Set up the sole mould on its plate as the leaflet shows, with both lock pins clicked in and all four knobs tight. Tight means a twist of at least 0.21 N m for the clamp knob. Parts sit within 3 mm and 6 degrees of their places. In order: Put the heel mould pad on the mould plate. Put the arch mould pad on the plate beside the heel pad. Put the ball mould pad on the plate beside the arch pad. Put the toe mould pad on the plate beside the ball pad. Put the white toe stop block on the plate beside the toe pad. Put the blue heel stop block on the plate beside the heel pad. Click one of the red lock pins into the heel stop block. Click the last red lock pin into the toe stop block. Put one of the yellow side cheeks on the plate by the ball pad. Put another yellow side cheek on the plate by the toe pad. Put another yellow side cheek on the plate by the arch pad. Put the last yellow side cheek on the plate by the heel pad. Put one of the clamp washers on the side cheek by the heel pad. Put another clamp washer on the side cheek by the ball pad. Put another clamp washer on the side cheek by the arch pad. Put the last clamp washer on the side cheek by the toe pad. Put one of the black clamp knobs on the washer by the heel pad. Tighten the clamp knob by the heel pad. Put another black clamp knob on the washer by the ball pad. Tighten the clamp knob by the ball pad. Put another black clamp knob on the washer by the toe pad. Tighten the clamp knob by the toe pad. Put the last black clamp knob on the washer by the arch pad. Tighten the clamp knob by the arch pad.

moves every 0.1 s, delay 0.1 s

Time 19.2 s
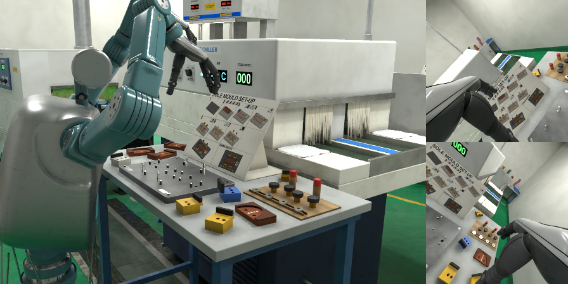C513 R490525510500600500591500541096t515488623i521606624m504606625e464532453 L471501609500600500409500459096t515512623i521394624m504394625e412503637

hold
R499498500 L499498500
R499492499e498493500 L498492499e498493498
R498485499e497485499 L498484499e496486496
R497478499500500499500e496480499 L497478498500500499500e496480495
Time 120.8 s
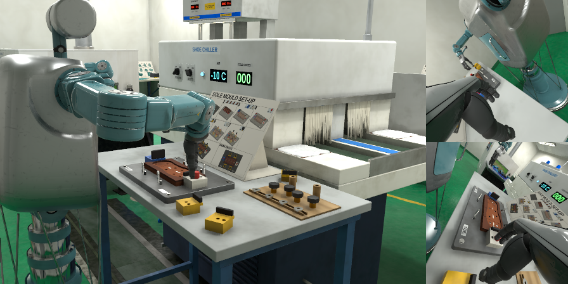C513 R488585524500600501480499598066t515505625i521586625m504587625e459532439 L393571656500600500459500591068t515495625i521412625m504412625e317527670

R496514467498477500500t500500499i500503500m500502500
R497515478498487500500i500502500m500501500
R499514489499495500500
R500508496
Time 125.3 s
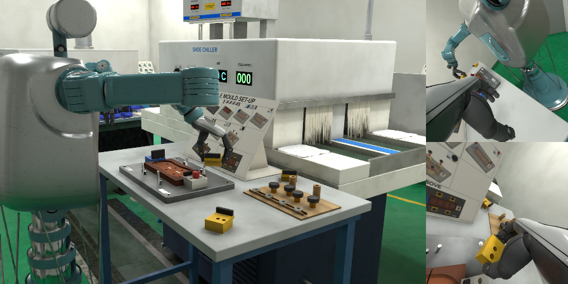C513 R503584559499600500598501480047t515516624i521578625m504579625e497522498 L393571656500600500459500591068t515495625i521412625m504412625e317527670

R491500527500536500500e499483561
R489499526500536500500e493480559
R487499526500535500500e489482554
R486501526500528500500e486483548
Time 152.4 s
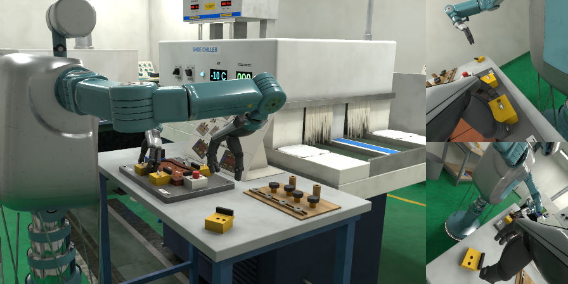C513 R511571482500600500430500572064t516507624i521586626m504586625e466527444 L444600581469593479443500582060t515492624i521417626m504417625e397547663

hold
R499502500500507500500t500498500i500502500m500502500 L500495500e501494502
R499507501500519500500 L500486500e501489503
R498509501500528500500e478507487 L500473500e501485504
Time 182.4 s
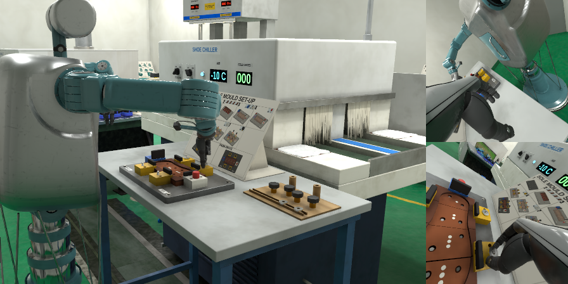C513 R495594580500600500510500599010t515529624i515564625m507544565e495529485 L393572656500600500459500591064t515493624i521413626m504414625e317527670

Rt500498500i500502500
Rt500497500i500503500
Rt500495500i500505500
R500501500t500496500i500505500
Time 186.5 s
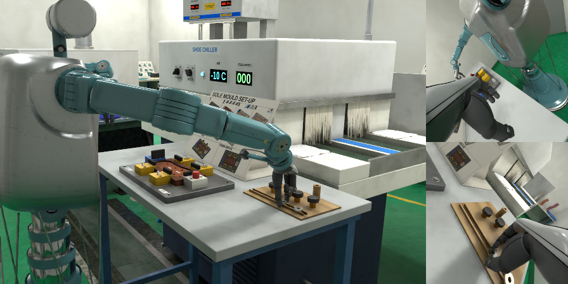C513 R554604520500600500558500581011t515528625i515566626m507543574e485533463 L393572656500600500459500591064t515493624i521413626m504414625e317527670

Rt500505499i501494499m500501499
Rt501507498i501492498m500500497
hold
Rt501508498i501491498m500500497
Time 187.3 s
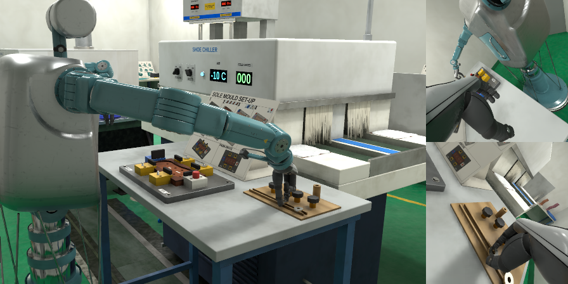C513 R554601520500600500558500581008t515530625i515564626m507543569e484531462 L393572656500600500459500591064t515493624i521413626m504414625e317527670

R492458504500499500500m500500497
R478464512500495500500
R463476521500491500500
R454488527500487500500m500501498
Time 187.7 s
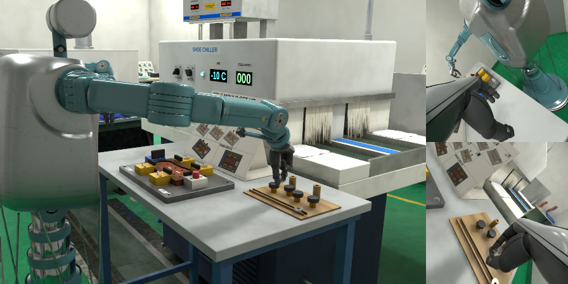C513 R547587523500600500554500584008t515530625i515564626m507544566e480528457 L393572656500600500459500591064t515493624i521413626m504414625e317527670

R451496528500484501500
R451500528500483501500
R451501528500482501500
R451501528500482501500
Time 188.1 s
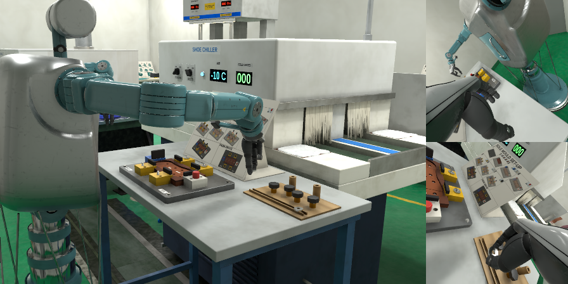C513 R526584535501600500534500594009t515530625i515564626m507545565e478528454 L393572656500600500459500591064t515493624i521413626m504414625e317527670

R451500528501482501500e504497504
R451500528501483501500
R451500528500483501500
R451501528500482501500
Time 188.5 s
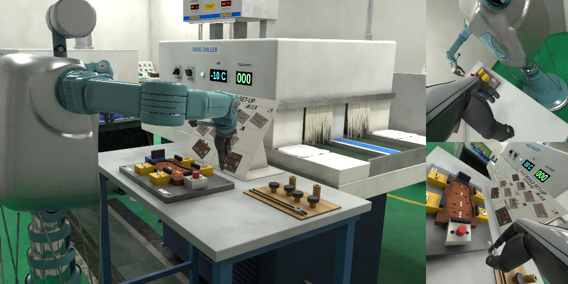C513 R505584546500600500509500600009t515530625i515564626m507545564e480527457 L393572656500600500459500591064t515493624i521413626m504414625e317527670

R451500528500482500500
R451500528500483500500
R451500528500483501500e517497524
R451500528501483501500e518495529
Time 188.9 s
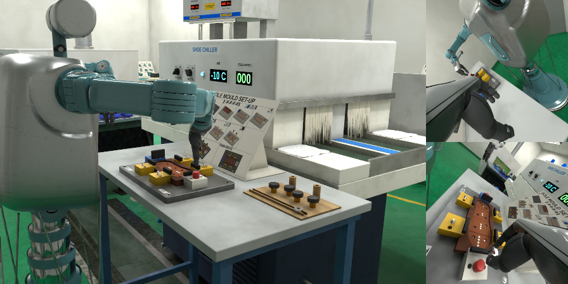C513 R484584558501600499483501599009t515530625i515564626m507545564e486527465 L393572656500600500459500591064t515493624i521413626m504414625e317527670

R451500528501483501500
R451500528500483501500
R451500528500483500500
R451501528500484500500
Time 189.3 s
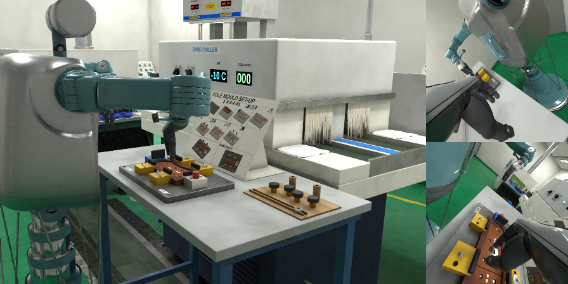C513 R463585569500600499459501591009t515530625i515564626m507545564e494526482 L393572656500600500459500591064t515493624i521413626m504414625e317527670

R454503527501486500500e513499551
R462507522501491501500e508501544
R472510516
R484511508500499500500
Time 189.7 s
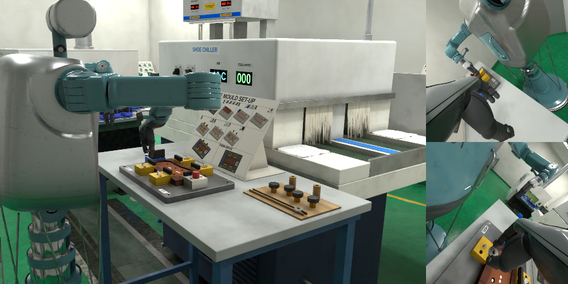C513 R445587579500600500444500583009t515530625i515564626m507545564e497526501 L393572656500600500459500591064t515493624i521413626m504414625e317527670

R494511503
R499508501
R500505500
hold
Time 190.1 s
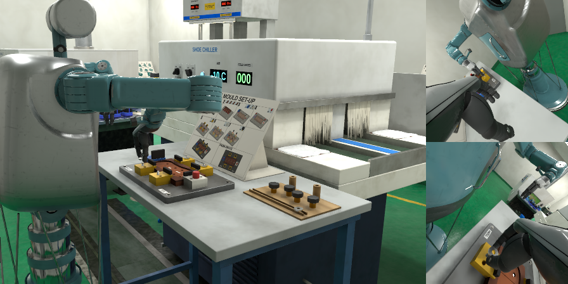C513 R442591580500600500444501583009t515530625i515564626m507545564e497529504 L393572656500600500459500591064t515493624i521413626m504414625e317527670

R501501500
hold
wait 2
R500501500
R500503499
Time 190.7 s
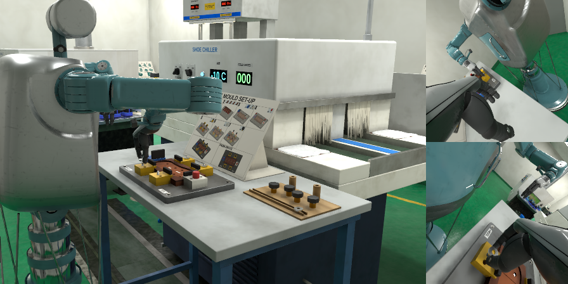C513 R443591580500600500444500583009t515530625i515564626m507545564e497529503 L393572656500600500459500591064t515493624i521413626m504414625e317527670

R500504499
R500504500
R500505500
R500505500
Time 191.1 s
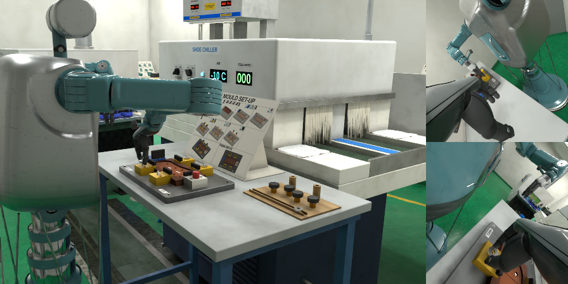C513 R443593580500600500444500583009t515530625i515564626m507545564e497530503 L393572656500600500459500591064t515493624i521413626m504414625e317527670

R500504500
R500503500
R500502500
hold
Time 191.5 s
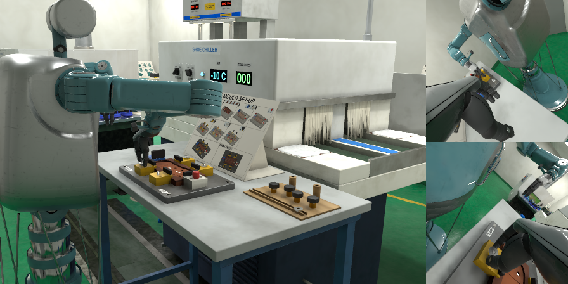C513 R443594580500600500444500583009t515530625i515563626m507545564e497531503 L393572656500600500459500591064t515493624i521413626m504414625e317527670

hold
Rt501504499i501496499
Rt500501500i500500501
Rt500499500i500501500
Rt500499500i500502500
Rt500498500i500503500
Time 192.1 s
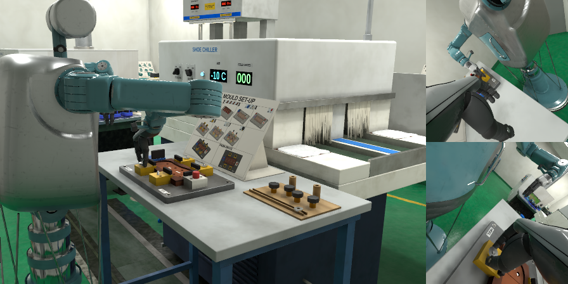C513 R443594580500600500444500583011t515528625i515564626m507545564e497531503 L393572656500600500459500591064t515493624i521413626m504414625e317527670

Rt500497500i500504500
Rt500492500i500510500m500499503
Rt500492499m500499505
Rt500492499i500509499m499500506
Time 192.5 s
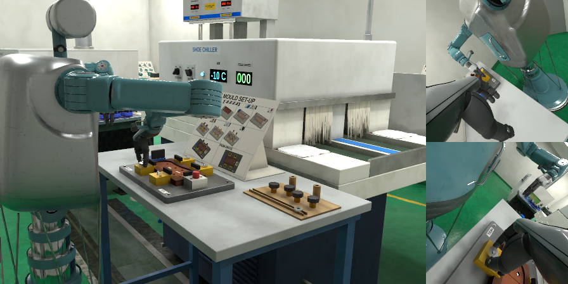C513 R443594580500600500444500583017t515524625i516568626m507544566e497531503 L393572656500600500459500591064t515493624i521413626m504414625e317527670

Rt500499499i499507499m499500506
R501496499t500502500m499500505
R502486499i499500500
R509479494500501500500i500496501m500500502
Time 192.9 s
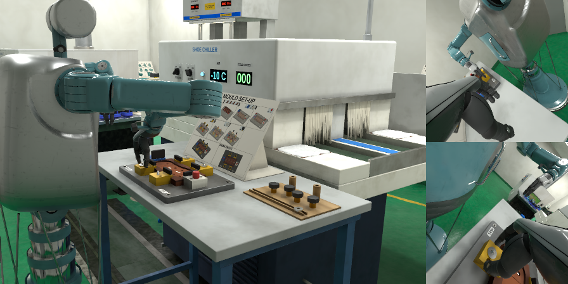C513 R443593580500600500444500583024t515521624i515576625m506544573e497530503 L393572656500600500459500591064t515493624i521413626m504414625e317527670

R522478486500504500500
R534483478500507500500
R541490473500510500500i500498500
R544496472500513500500e485496448
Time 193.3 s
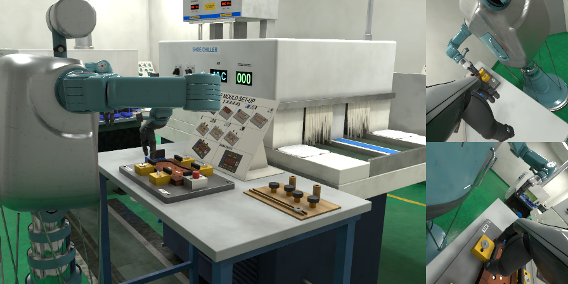C513 R453585574500600500450500587021t515522624i515573626m506543574e495526486 L393572656500600500459500591064t515493624i521413626m504414625e317527670

R545499472500514500500
R545500472499515500500
R545501471499515500500
R545500471500515500500
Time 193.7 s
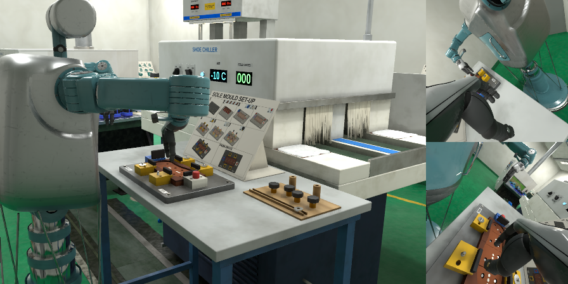C513 R473584562500600500470500595020t515522624i515572626m506543574e487526467 L393572656500600500459500591064t515493624i521413626m504414625e317527670

R546500471500514500500
R546501471499514500500
R545501471499515500500
R545500472500515499500
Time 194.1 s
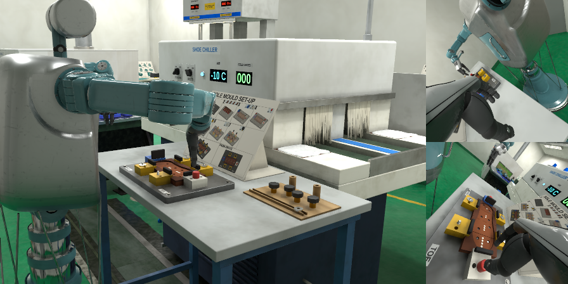C513 R492585550499600500490500600020t515522624i515572626m506543574e480527456 L393572656500600500459500591064t515493624i521413626m504414625e317527670

R545500472500514499500
R545500471499514500500
R545500471499515500500
R545500471500515499500
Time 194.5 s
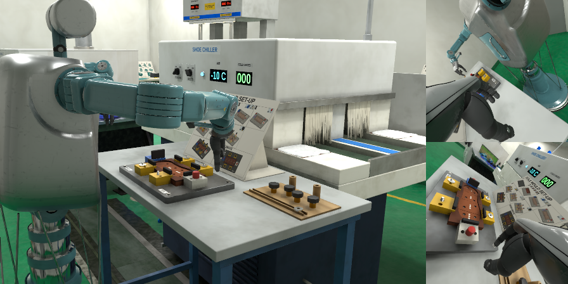C513 R512584538499600500512500599020t515522624i515572626m506543574e476528452 L393572656500600500459500591064t515493624i521413626m504414625e317527670

R545500471500515499500
R545500472500514500500
R545500472500514500500
R545500472499515499500e507496505
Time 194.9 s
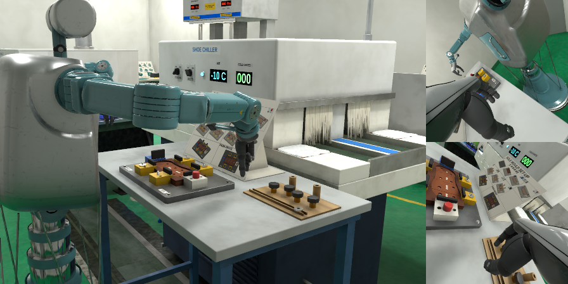C513 R531585526499600501532500595020t515522624i515572626m506543574e476528453 L393572656500600500459500591064t515493624i521413626m504414625e317527670

R545500471499515499500
R545501471500514499500
R545506471500513499500
R540512475499510499500
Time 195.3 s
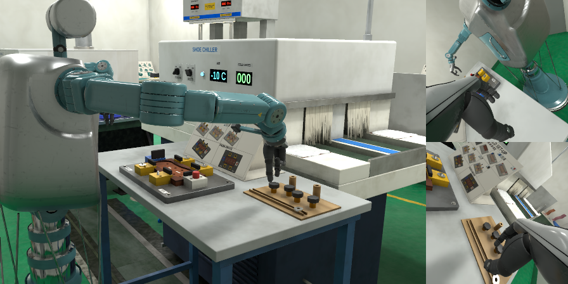C513 R550585514500600501551500586020t515522624i515572626m506543574e480527457 L393572656500600500459500591064t515493624i521413626m504414625e317527670

R530521481499506500500
R519524489500503499500
R509521495500502499500
R502514498
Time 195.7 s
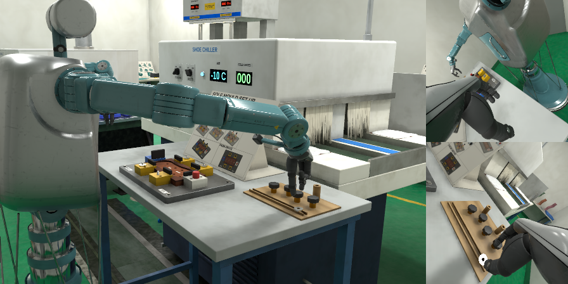C513 R562593508500600501558500581020t515522624i515572626m506543574e485530463 L393572656500600500459500591064t515493624i521413626m504414625e317527670

R500506500
R500502500
hold
hold
R499503500
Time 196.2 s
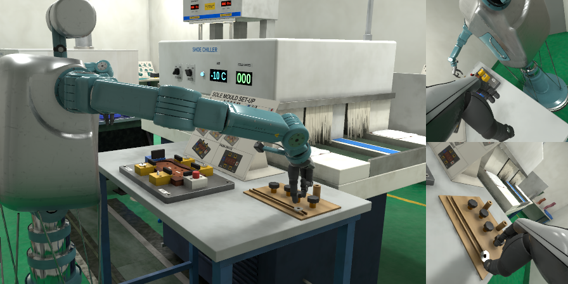C513 R562596507500600500559500581020t515522624i515572626m506543574e485531464 L393572656500600500459500591064t515493624i521413626m504414625e317527670

R499507501
R500511501
R500514501
R500515500
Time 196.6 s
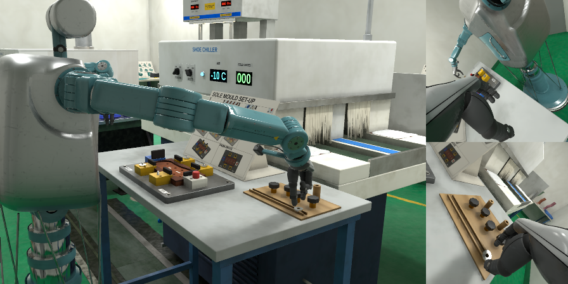C513 R562599508500600500559500581020t515522624i515572626m506543574e485532464 L393572656500600500459500591064t515493624i521413626m504414625e317527670

R500512500t500502500i500497500
R500509500t500508500i500491500
R500506500t500503500i500495500
R500503500t500505499i501494499m500500499
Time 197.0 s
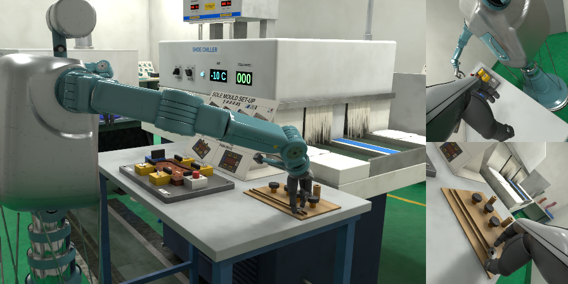C513 R562604508500600500559500581014t515526624i515568626m506543574e486534465 L393572656500600500459500591064t515493624i521413626m504414625e317527670

Rt500501500i500497500m500500501
Rt500503500i500495500
Rm500500501
Rt500499500i500499500
